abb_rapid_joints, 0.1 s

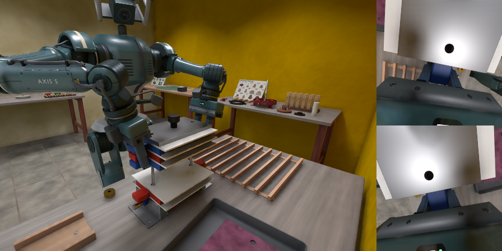R joints 73 60 -76 97 94 -82 -49, 471 -270 177, 0 26 -97, 100 -9 -2, 32. L joints 77 13 -79 79 84 -82 -31, 493 -36 178, -2 -26 -96, -100 9 0, 32. Torso joints 468. Base. Camera 828 -519 406, -59 74 -31, 78 63 2
T_ROB_R: MoveAbsJ [73.4,59.8,-75.9,97.4,93.8,-81.7,-48.7], vmax, fine, tool0;
T_ROB_R: g_MoveTo 32.1;
T_ROB_L: MoveAbsJ [77.1,13.1,-79.4,79.1,84.0,-81.8,-31.3], vmax, fine, tool0;
T_ROB_L: g_MoveTo 32.0;
Set_torso [467.6];
Set_base [0.0,0.0,0.0];

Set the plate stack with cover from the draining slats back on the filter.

T_ROB_R: MoveAbsJ [71.6,59.6,-76.3,97.2,92.7,-79.9,-48.5], vmax, fine, tool0;
T_ROB_R: g_MoveTo 0.3;
T_ROB_L: MoveAbsJ [75.5,13.3,-80.1,78.9,82.8,-80.4,-32.3], vmax, fine, tool0;
T_ROB_L: g_MoveTo 0.3;
